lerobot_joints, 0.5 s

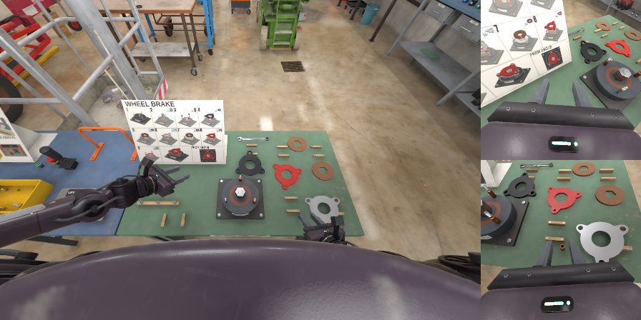R joints 18 79 -112 131 60 -26 -137, 273 -248 79, 73 12 -67, 17 -99 0, 32. L joints -4 87 -44 123 3 -5 -120, 430 228 137, 64 -50 -59, -62 -79 0, 46. Torso joints 890. Base. Head 0 57. Camera 122 0 708, 54 0 -84, 0 -100 0
{"right_j1.pos": 18.1, "right_j2.pos": 79.4, "right_j3.pos": -112.2, "right_j4.pos": 131.5, "right_j5.pos": 60.5, "right_j6.pos": -26.3, "right_j7.pos": -136.8, "right_grip.pos": 29, "left_j1.pos": -4.3, "left_j2.pos": 86.6, "left_j3.pos": -43.6, "left_j4.pos": 123.0, "left_j5.pos": 3.4, "left_j6.pos": -5.0, "left_j7.pos": -119.9, "left_grip.pos": 42, "t1.pos": 890.3, "forward.pos": 0.0, "left.pos": 0.0, "turn_left.pos": 0.0, "pan.pos": -0.1, "tilt.pos": 57.2}

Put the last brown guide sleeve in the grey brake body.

{"right_j1.pos": 17.9, "right_j2.pos": 78.1, "right_j3.pos": -111.9, "right_j4.pos": 129.6, "right_j5.pos": 60.5, "right_j6.pos": -26.4, "right_j7.pos": -135.7, "right_grip.pos": 29, "left_j1.pos": -4.3, "left_j2.pos": 86.6, "left_j3.pos": -43.6, "left_j4.pos": 123.1, "left_j5.pos": 3.4, "left_j6.pos": -5.1, "left_j7.pos": -119.9, "left_grip.pos": 42, "t1.pos": 890.2, "forward.pos": -0.2, "left.pos": 0.1, "turn_left.pos": 0.0, "pan.pos": -0.1, "tilt.pos": 57.2}
